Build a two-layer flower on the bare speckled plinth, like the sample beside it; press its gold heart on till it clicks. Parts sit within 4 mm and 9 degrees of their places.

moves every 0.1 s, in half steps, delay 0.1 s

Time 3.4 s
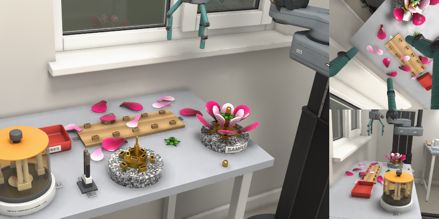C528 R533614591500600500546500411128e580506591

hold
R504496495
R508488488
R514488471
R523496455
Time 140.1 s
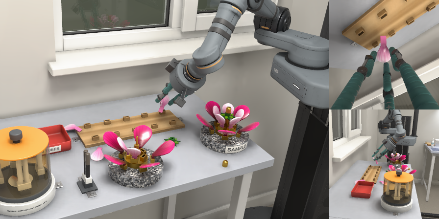C528 R513659572463569562422514438038e565566558

R490498475531480490500
R488500473531480490500
R488502473529482488500
R488502475529482486500
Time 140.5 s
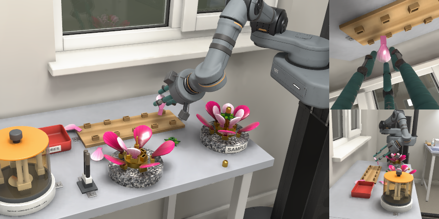C528 R511659567460559570433533434038e562573546

R490506475531484486500
R490514473529486488500
R492520473525488490500
R493524482515492493500
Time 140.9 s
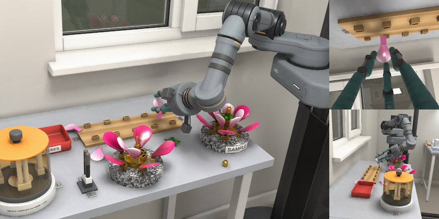C528 R509662560457546578445555437038e560582534

R497522492
R500514500500498500500
hold
hold
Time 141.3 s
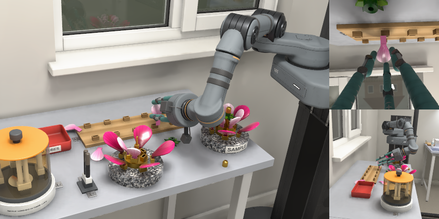C528 R508665560456544578447558437038e560586532

hold
R498494500
R498490502
R500498502
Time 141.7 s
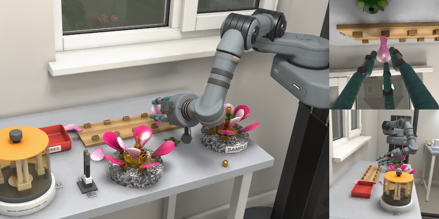C528 R508664559456545578447557437038e560585533

R502508500
R500508498502500500500
hold
hold
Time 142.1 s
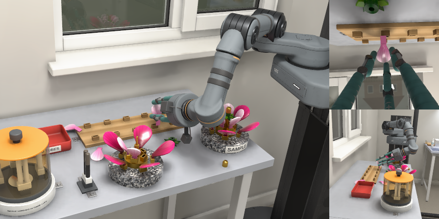C528 R508665559456544578447558438038e560586532

hold
R500494500
R500490500
R500496500
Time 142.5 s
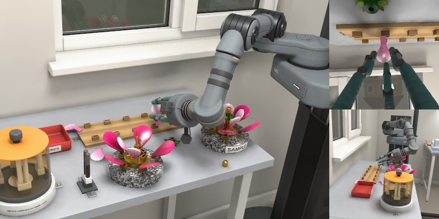C528 R508664559456544578447558438038e560585532

R502508500
hold
hold
R500500500
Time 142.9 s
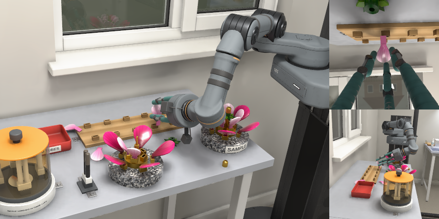C528 R508665559456544578447558438038e560586532

hold
R498498502
R492492505
R487486509
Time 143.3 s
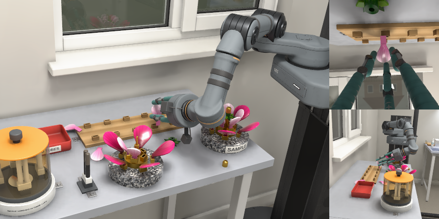C528 R508665560456544578447558438038e559585533

R487494511
R491504507
R496506502
hold
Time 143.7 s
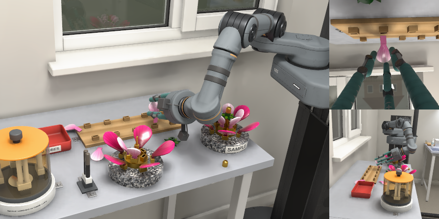C528 R506664561456544578447558438038e558585534

hold
hold
R500504500500502500500
R500508500502502500500
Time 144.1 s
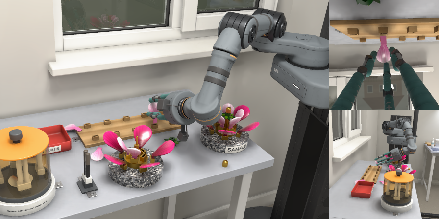C528 R506664561456544578447558438038e558586534

R500508500
R500506498
R500506500
R500508500
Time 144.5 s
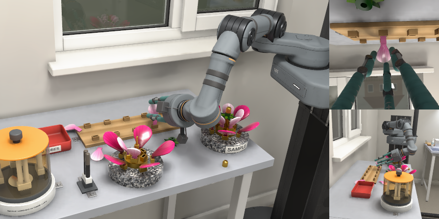C528 R506666561456543579447558439038e558588533

hold
hold
hold
R500506500
R500512500498500498500
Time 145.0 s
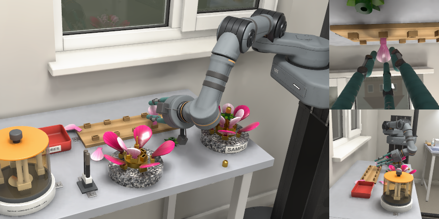C528 R506667561456543579447558439038e557588533

R500510498
R500506500500500500510
hold
hold
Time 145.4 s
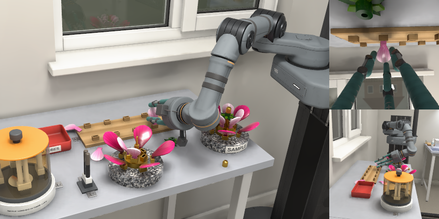C528 R506669561457544579447559439042e557590532

hold
R500498496
R509490485
R516482473498500500509
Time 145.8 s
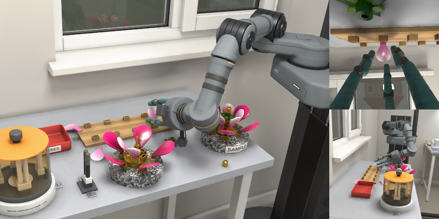C528 R506668561457544579447558439049e558589532

R511474479486502495500
R504470496475504490500
R497476512467504488500
R495484514467504488500
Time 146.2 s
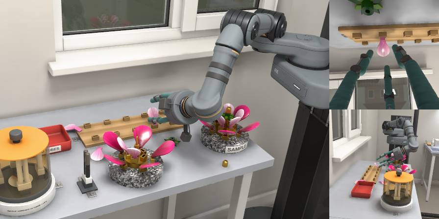C528 R508663557460555573449552432058e559577539

R493488512467506488500
R493490510467506488500
R493490512467506488500
R493490514467506486500
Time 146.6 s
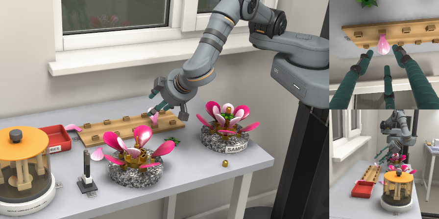C528 R506660560469577556450536421058e558565553

R493492514467506486500
R493494512467506486500
R493494512467506486500
R493494514467506486500e491480568
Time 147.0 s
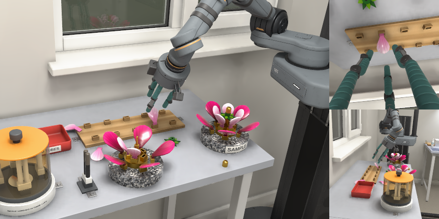C528 R505658563479590538450524417058e556557568

R493494514469506484500e492486566
R493494514469506484500
R493498514467506484500
R493502514469508484500
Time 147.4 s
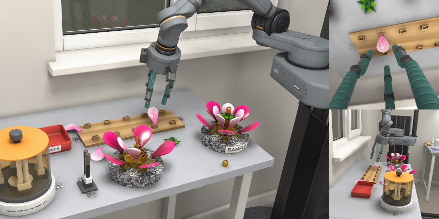C528 R504657566492599514448508415058e554555581

R491508511475506486500
R493514510481504491500
R498510504488502495500
R500504502
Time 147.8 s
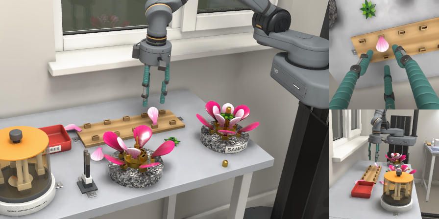C528 R502659568500600499445499417058e550557588

hold
hold
R502518502
R504534502
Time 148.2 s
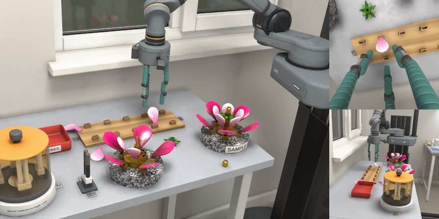C528 R502660568500600499445499417058e549558588

R504536500
R500528498
R500520500
R500512500
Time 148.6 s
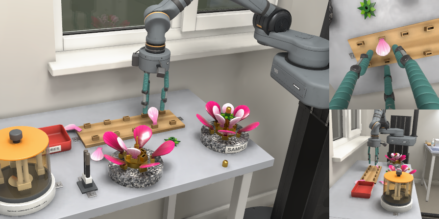C528 R503667568500600499445499417058e548561588

hold
hold
R500500500500500500476
hold
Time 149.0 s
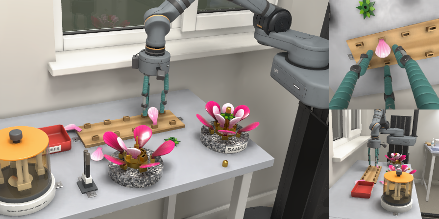C528 R503668568500600499445499417057e548561588

hold
hold
hold
hold
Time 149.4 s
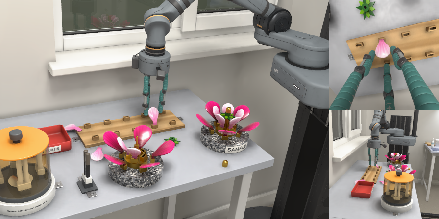C528 R503668568500600499445499417046e548561588

hold
hold
hold
R498494500
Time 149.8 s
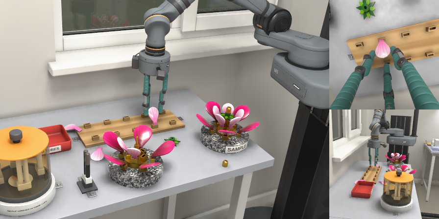C528 R503668568500600499445499417045e548561588

R498486500
R500480502
R502478502
R500476500
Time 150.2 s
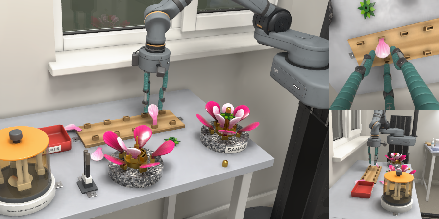C528 R503663568500600499445499417045e549559588

R500476498
R500486498
hold
hold
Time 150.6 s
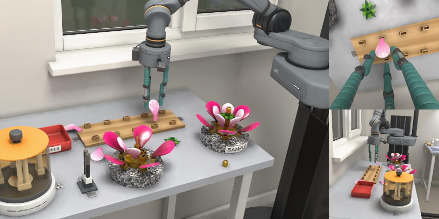C528 R503661568500600499445499417045e550557588

R500480494500502500500
R501460484500508500500
R500448468502518500500
R499446452502528498500
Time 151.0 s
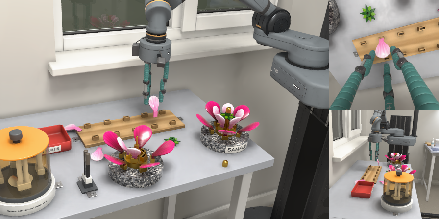C528 R503654565500600499439499421045e551554587

R500454444502534496500
R500464444502536496500
R500472446502536498500
R500476446502534500500
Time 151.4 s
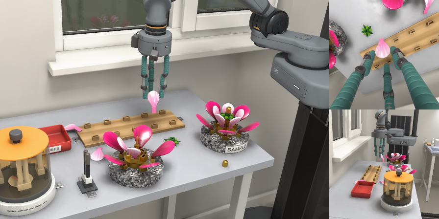C528 R503645553502600500421501439045e551553578

R502480446502534498500
R501484448502536498500e492516465
R499488448502536498500e492518465
R499490450502534500500
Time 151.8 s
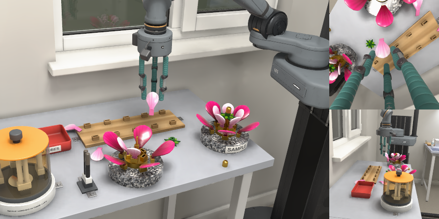C528 R503641541503600501407503463045e549555570

R499492448502534500500
R500496446502534500500
R500500446502534498500
R500502446502536498500
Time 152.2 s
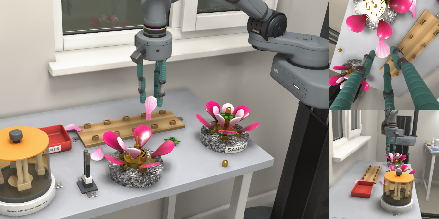C528 R503640530504600502401505488045e547558561

R500506446502536500500
R502512446504534500500
R502522444504534500500
R500530446502534500500
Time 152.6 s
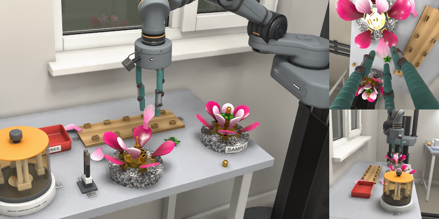C528 R503644516506600504402505518045e545564550

R499538458502524500500
R498542472500514500500
R499536486
R500526498
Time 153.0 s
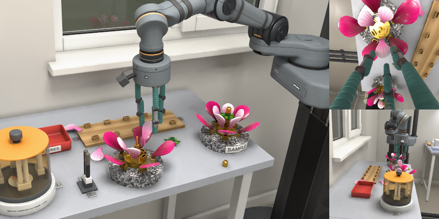C528 R503652511507600504404505528045e543570544

R500514502
hold
hold
hold
hold
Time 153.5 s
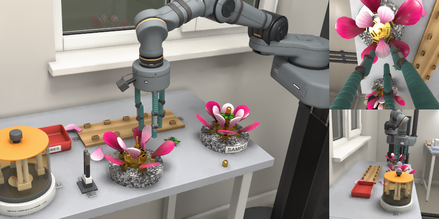C528 R503653511506600503404505527045e543571545

R500504500502500502500
R502508498
R502508498502498502500
R500506500
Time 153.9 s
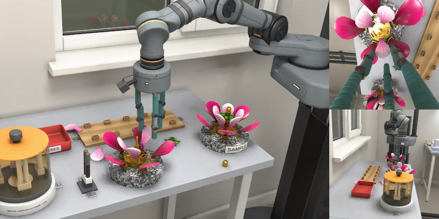C528 R503654511505600505404504527045e544571544

R500506500
R500508500
hold
hold
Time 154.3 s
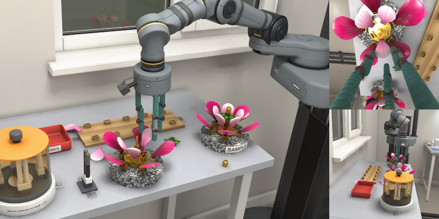C528 R503655511505600505404504527045e544572544

hold
R500506502
R500514502498500500500
R500514502
R500508502500500500510
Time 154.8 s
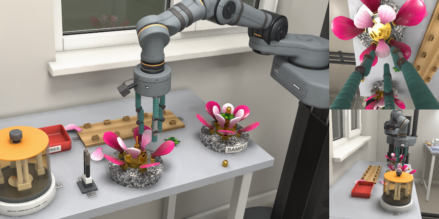C528 R503658511505600504404504527045e544572545

R500502500
hold
hold
R500496500
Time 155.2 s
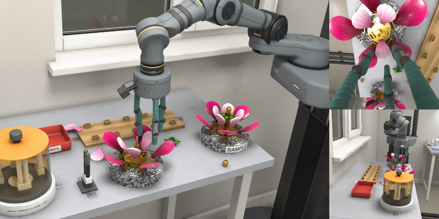C528 R503658511505600504404504527055e543573545

R500478498
R496456498500500500472
R490430503498502502500
R479412509496506502500
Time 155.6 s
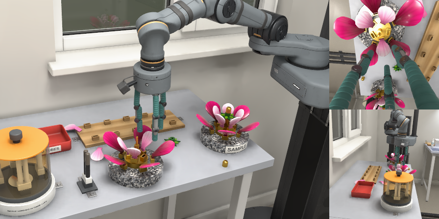C528 R502649511504600503404503527047e544568545

R463410518492510505500
R446422524487514509500e490480535
R432456534483520511500
R421490537479524513500
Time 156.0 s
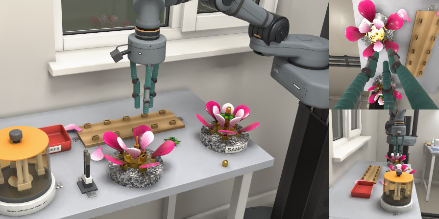C528 R491633516498600494407500537027e542564552

R421528535477522512500
R428556529477520513500
R436576524479520511500
R445588518481516509500
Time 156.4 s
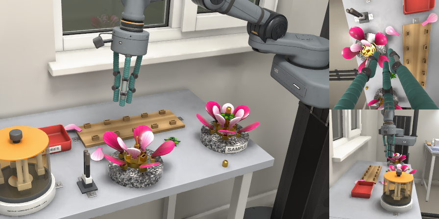C528 R476643523488597480414500552027e537570564

R455594513485512507500
R461598509488510505500
R472590504492506503500
R480578503496504504500e489560507
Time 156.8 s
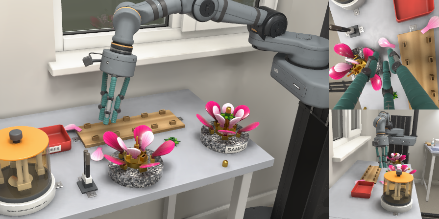C528 R467663526483595473418502557027e533582569

R488558497e496548502
R494540496e498530498
R496520498
hold
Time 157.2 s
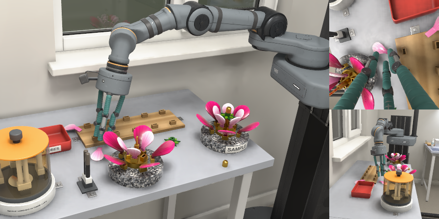C528 R466671525482594472418502558027e531589569

hold
hold
R498518494
R497536490
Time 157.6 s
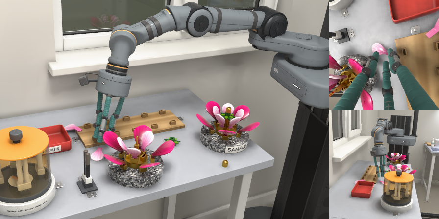C528 R465673525482594472418501558027e531591568

R495538488
R493528491
R496518496
R498510498
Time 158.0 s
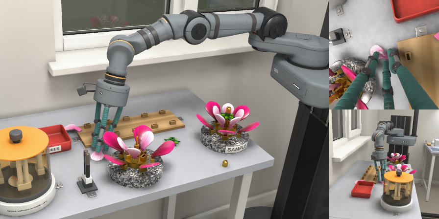C528 R464680523482594472418502558027e530596566

R498504500
hold
R500502500498500500473
hold
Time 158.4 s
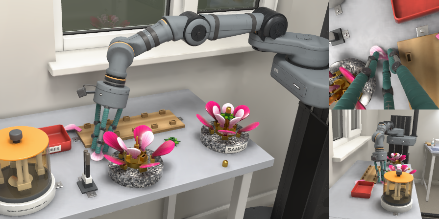C528 R464680523482594472418502558025e530596566

hold
R500500498
hold
hold
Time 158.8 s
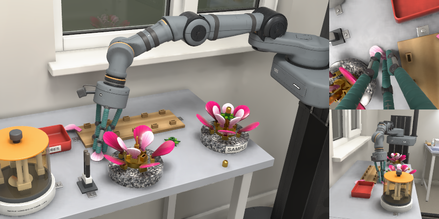C528 R464680523482594471418502558017e530596566

hold
R498492500
R500486500
R500480500
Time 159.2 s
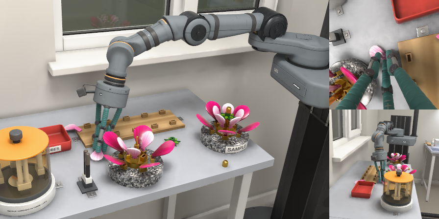C528 R464678523482594471418502558017e530595566

R500478500
R500476502
R500478502
R500484500
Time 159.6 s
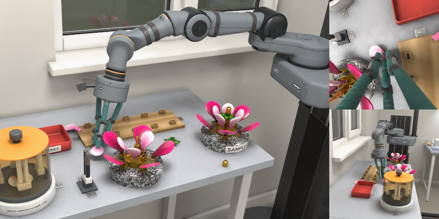C528 R464673523482594471419502558017e530592566

hold
hold
hold
R501484516504498496500
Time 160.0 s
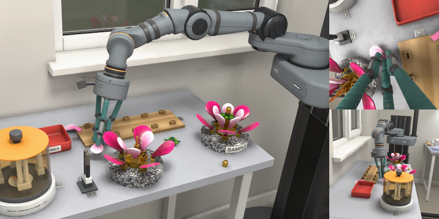C528 R464673523482594472418502558017e530591566

R502464530509496491500
R513444541509492489500
R529434540509488491500
R554432532502484496500e528412532
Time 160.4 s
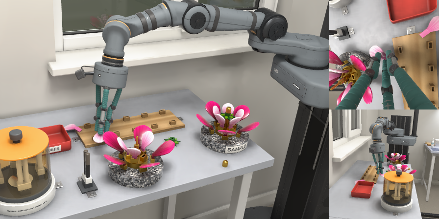C528 R467663530489597476416504553017e530583568

R579444517496482500500
R596462506492478501500
R602478499488474501500
R603494495486474501500
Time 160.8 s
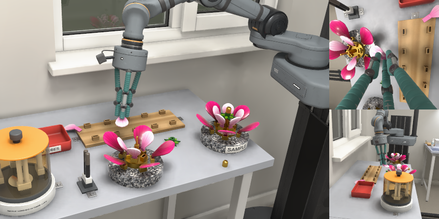C528 R488654532492594468407504537017e542565578

R601506493486472501500
R601518493488472501500
R597530492490472501500
R591542490492472503500e541512515
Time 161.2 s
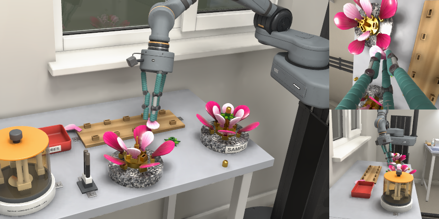C528 R507657531496592460402504520016e554559584

R585552488494474504500e534520504
R577560483500476504500e525522488
R563564480506476504500
R548560477510478503500
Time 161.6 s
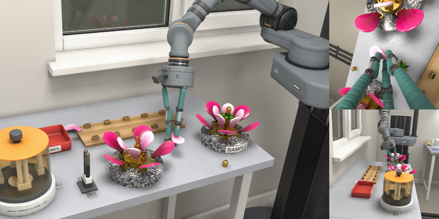C528 R525671526501592460400501499017e560564582

R529544480512484501500
R517530485510488499500
R507520490506492498500
R502510496504496498500
